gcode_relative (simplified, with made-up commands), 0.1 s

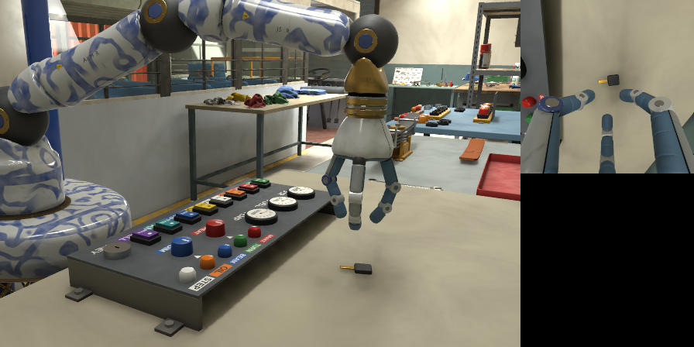R 660 138 95, -1 -2 -100, 95 -32 0, 42, tips 0 -29 146, 25 15 147, -25 14 147. Base. Camera 846 -513 322, -46 85 -24, 88 48 1

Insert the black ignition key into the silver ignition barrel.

G91 G1 X3.4 Y3.3 Z-15.8 A0.0 B0.0 C-5.7 S42.0
